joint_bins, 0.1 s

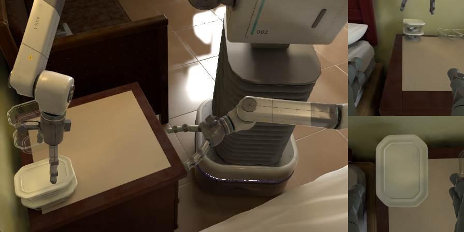R joints 7 118 -28 90 -77 40 -28, 520 -686 708, 18 -30 -94, -89 -46 -2, 126, tips 0 -75 145, 12 74 146, -12 76 146. L joints 65 5 -96 99 157 32 -19, 411 -321 635, 39 -89 -23, -91 -40 0, 126, tips 0 75 146, 12 -74 146, -12 -74 146. Torso joints 93. Camera 1012 -319 1424, -68 -2 -73, -4 100 1

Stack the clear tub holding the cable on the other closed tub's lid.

131 131 125 132 128 128 130 255 128 128 128 128 128 128 128 128 128 127 128 128 127 127 127 129 255 128 128 128 128 128 128 128 128 128 129
